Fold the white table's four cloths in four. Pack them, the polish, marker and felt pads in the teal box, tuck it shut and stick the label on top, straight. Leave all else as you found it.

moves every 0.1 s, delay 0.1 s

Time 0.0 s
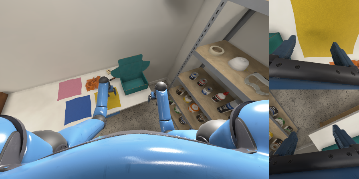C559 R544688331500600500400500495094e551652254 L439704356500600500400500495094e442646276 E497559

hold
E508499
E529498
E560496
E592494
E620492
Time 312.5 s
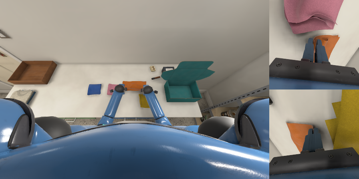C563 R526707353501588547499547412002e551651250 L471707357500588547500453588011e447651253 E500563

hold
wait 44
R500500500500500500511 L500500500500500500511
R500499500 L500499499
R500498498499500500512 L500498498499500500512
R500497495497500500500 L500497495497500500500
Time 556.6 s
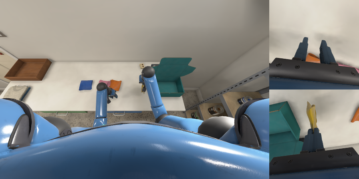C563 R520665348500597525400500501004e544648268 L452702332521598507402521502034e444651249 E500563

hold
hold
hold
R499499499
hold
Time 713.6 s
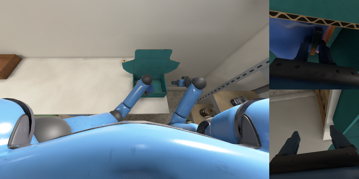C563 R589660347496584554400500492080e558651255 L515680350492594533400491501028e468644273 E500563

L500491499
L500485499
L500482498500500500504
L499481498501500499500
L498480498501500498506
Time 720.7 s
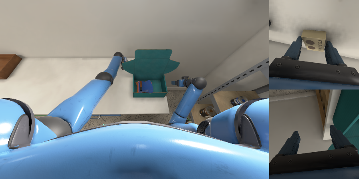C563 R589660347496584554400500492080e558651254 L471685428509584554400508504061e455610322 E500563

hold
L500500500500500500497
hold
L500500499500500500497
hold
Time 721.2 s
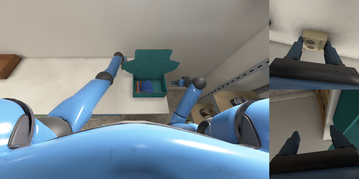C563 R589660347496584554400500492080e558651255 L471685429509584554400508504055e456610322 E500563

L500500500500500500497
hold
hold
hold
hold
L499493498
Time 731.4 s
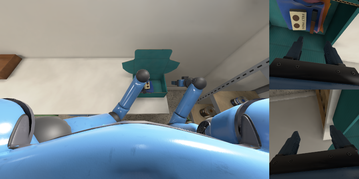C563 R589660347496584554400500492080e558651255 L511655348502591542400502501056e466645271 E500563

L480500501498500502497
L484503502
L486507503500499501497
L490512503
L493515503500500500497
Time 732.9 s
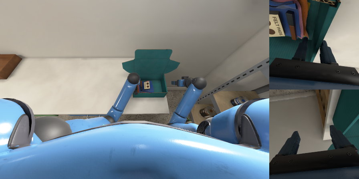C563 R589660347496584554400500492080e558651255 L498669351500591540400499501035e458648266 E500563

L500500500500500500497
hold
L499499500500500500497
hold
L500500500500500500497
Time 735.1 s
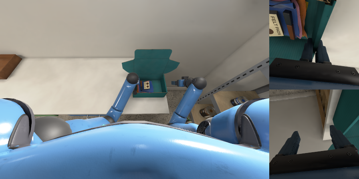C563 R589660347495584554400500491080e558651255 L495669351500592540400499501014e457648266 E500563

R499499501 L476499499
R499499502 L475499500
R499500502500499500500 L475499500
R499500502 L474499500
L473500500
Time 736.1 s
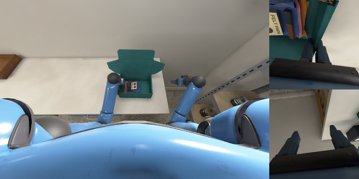C563 R588660350494584554401500489080e559650257 L466669351500592540400500501014e448650258 E500563

R492501515 L463500500
R490501518500498500500 L462499500
R489501519500498500500 L464499500
R489501520500498500500 L468499500
R488502519500497500500 L472499500
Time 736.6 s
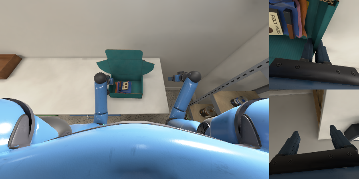C563 R582661361491584554401500484080e560649264 L444669351500592540400500501014e445651256 E500563

R488502519501497500500 L476499500
R488502518501497500500 L478499499
R487501518501496500500 L480499499
R485502519500496500500 L481499500
R484503519500497500500 L482500500
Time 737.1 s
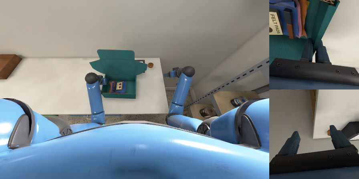C563 R575662371488584553403500478080e561647271 L432668351500592540400499501014e443651257 E500563

R484503519501497500500 L483500500
R484503520501496501500 L485499500
R484503520501496501500 L488499500
R484503520501496500500 L492499499
R484504519500497500500 L495500499
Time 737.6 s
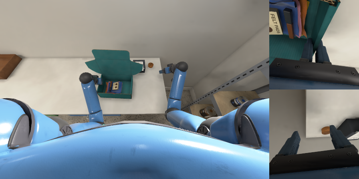C563 R567664381484583553404500472080e560645277 L425668351500592540400499501014e442650258 E500563

R485504519500497500500
R485504519501497500500
R486505519501497500500 L500499500
R486505520501497500500
R486506519
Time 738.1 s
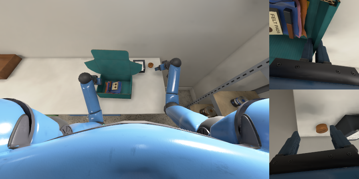C563 R559667393481583553406500466080e559642285 L424668351500592540400499501014e442650258 E500563

R486506519500498501500
R486506519501497501500
R486506519501497500500
R486507519501497500500
R487507518
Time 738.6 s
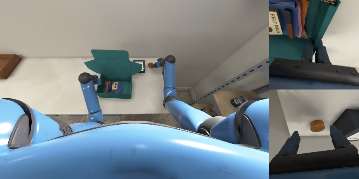C563 R551671404478582553408500461080e557637293 L424668351500592540400499501014e442650258 E500563

R492504510500499500500
hold
hold
hold
hold
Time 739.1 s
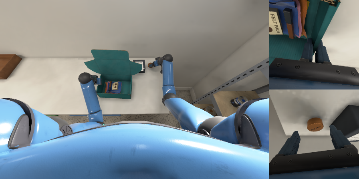C563 R548672407477582552408500460080e556635298 L424668351500592540400499501014e442650258 E500563

R500500500
R498503504
R494507510
R492509513
R492510513
R493510512500500500497
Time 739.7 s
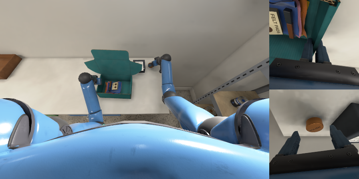C563 R546676412477582552408500460080e555631302 L424668351500592540400499501014e442650258 E500563

R494510510
R495508508
R497508507
R498507506
R497507505
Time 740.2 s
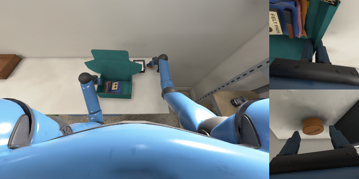C563 R543681417477582552408500460077e554628306 L424668351500592540400499501014e442650258 E500563

R498507505
R499507503
R499505501
hold
hold
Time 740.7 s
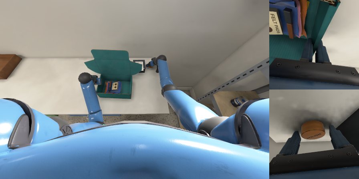C563 R542685419477582552408500460077e554625309 L424668351500592540400499501014e442650258 E500563

hold
R501500500500500500496
hold
hold
R500499500500500500496
hold
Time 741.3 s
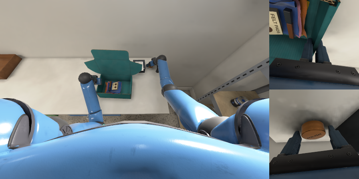C563 R542685419477582552408500460073e554625309 L424668351500592540400499501014e442650258 E500563

R500500500500500500496
hold
R500499499500500500496
R500499499
R500500500500500500496
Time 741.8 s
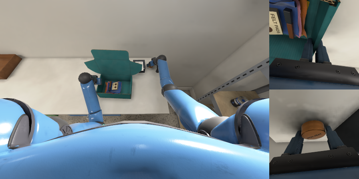C563 R542685419477582552408500460061e554625309 L424668351500592540400499501014e442650258 E500563

hold
R500499500500500500496
hold
R500500499500500500496
hold
hold
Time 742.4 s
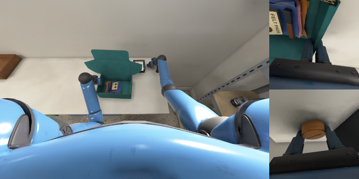C563 R542685419477582552408500460057e554625309 L424668351500592540400499501014e442650258 E500563

R500497499
R501495498 L500500500500500500509
R501494498
R501494497 L500499499500500500520
R502494497
R502494497
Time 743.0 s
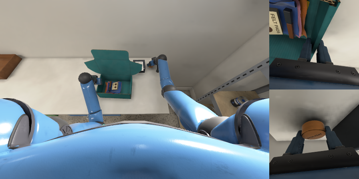C563 R542682418477582552408500460057e554626308 L424668351500592540400500501026e442650258 E500563

hold
L500500500
hold
hold
R500498500 L500499500
R500494500e500496499 L500495500e500495499
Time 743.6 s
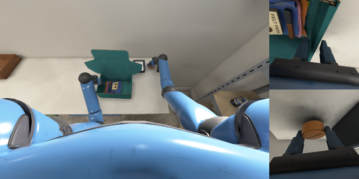C563 R543681417477582552408500460057e554627307 L424668351500592540400499501034e442650258 E500563

R500487500e500488499 L500487499e500487499
R500479499e500482499 L500479499e500481500
R500474499e500480499 L500475499e500479501
R500475499e500480500 L500475500e500479501
R500479500e500480500 L500478500e500480500
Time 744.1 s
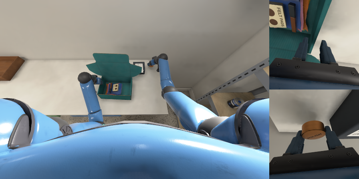C563 R543679417477582552408500460057e554629307 L424667351500591540400499501034e442651259 E500563

R500480500e500480500 L500480500e500480500
R500484500e500480500 L500485500e501480497
R500492500e500485500 L500492500e501486496
hold
hold
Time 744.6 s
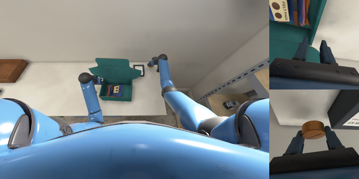C563 R543681417477582552408500460057e554627307 L424669351500591540400499501034e442651258 E500563

hold
hold
hold
hold
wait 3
R505494484500498500500
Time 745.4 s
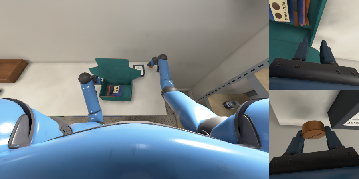C563 R543681417477582552408500460057e554627307 L424668351500591540400499501034e442650258 E500563

R510488469501496500500
R510487462501495500500
R508488463500495500500
R506490464499495500500
R503491464499495500500
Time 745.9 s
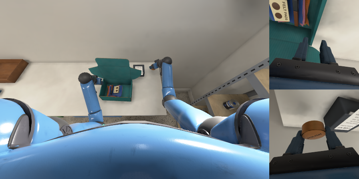C563 R547676403474582552411500454057e556637294 L424668351500592540400499501034e442650259 E500563

R499493464499494500500
R497494463499493499500
R495494461499493499500
R493494459499493499500
R491495459499493499500
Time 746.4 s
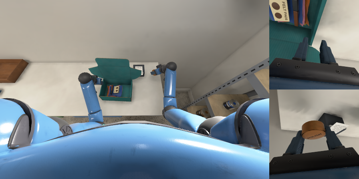C563 R546672382469583547417501444057e556645278 L424668351500592540400500501034e442650258 E500563

R489496461498493500500
R488496464498493500500
R487497467499492499500
R486498472499492499500
R485498477498493499500
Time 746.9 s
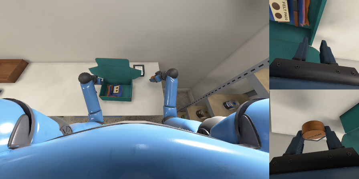C563 R540669362465584541425501434057e554649264 L424668351500592540400499501034e442650258 E500563

R482498481498493499500
R479498484498492499500
R474499485498492498500
R469499486499492498500
R465499487499492499500
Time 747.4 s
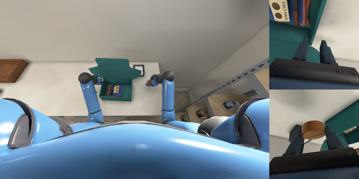C563 R529669352462586533435501424057e552650259 L424668351500592540400499501034e442650258 E500563

R463498488499493499500
R462498490499493498500
R463499492498492498500
R464500494498492499500
R467500496499492499500
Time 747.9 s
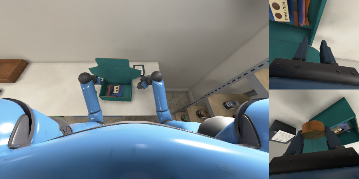C563 R509668346461588526447501415057e549650261 L424668351500592540400499501034e442650258 E500563

R469500498499491497500
R469502499498490496500
R469503501498490496500
R470504503499490496500
R472506503499490496500
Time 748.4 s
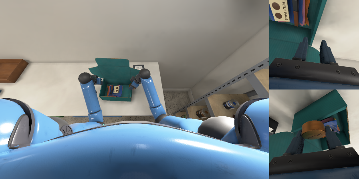C563 R491669345462591516462501407057e542648269 L424668351500592540400499501034e442650258 E500563

R474507503499490496500
R480508503498490496500
R485509502498490496500
R490511502499492496500
R494513502500495495500
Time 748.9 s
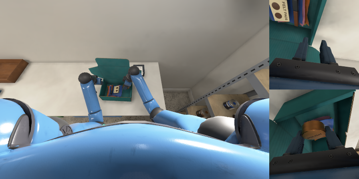C563 R478674347468595506481500402057e535643277 L424668351500592540400499501034e442650258 E500563

R496517501500496495500
R497519501500496495500
R498520500500495495500
R498519500500496495500
R498517501500498497500
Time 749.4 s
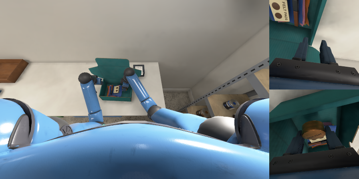C563 R476684348477597503491501400057e531642280 L424668351500592540400499501034e442650258 E500563

R499515501500499498500
R500515500
R500514500
R500513500
R500512500500499499500
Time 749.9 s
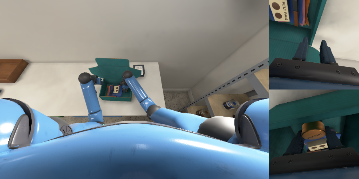C563 R475693348480598502493501400057e530641280 L424668351500592540400499501034e442650258 E500563

R500507500
R500502500500500500500
hold
R500499499
hold
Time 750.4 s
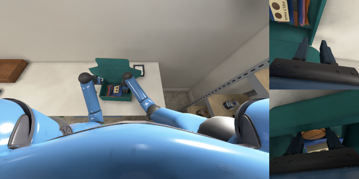C563 R475696348481598502494500400057e530641280 L424668351500592540400499501034e442650258 E500563

hold
R500503500
R500506500
R500506500
R500506500
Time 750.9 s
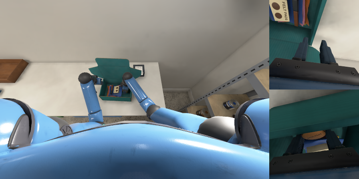C563 R475698348481598502494500400057e530641280 L424668351500592540400499501034e442650258 E500563

hold
hold
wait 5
R500500500500500500511
hold
hold
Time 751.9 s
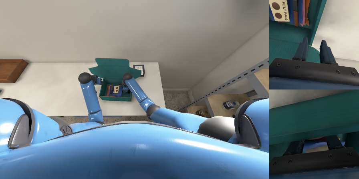C563 R475699348481598502494500400057e530641280 L424668351500592540400499501034e442650258 E500563

hold
hold
hold
R500498500
R501495500
R501490499
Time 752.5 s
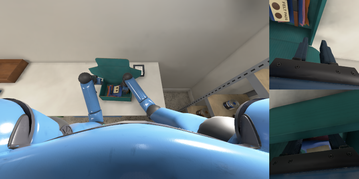C563 R475699348481598502494500400068e530641280 L424668351500592540400499501034e442650258 E500563

R501486499
R501482499
R501479500
R502478499500501501496
R504477499500502504500
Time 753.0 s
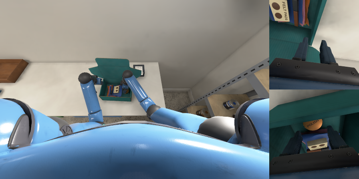C563 R476688348480598502493501400068e530641280 L424668351500592540400499501034e442650258 E500563

R507475498500503506500
R510471497501503507500
R512469496501503507496
R514467495500503507496
R511474496500503505496
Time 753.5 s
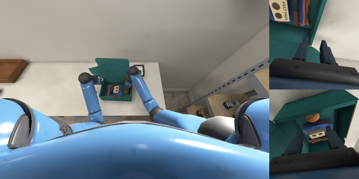C563 R482672346468595505487501401060e536644277 L424668351500592540400500501034e442650258 E500563

R505488498500502502496
R501497500500500500496
R500500501500499500496
R499500500500500500497
R500498500 L500498500
